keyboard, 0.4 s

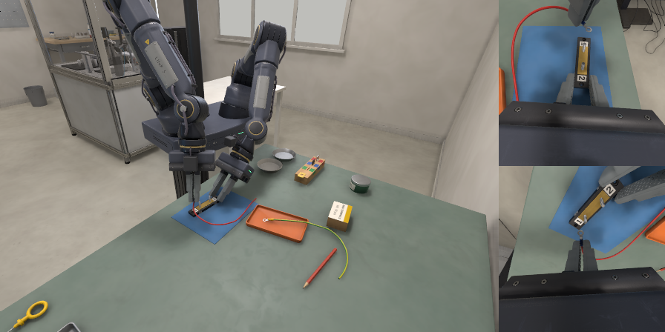R -137 423 546, 0 94 -34, 100 1 4, 4. L -86 470 616, -50 67 -54, -73 0 68, 24. Camera 489, 1 51 86, 100 -2 0

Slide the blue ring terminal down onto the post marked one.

R> d5 f12 w2 x4 L> x24
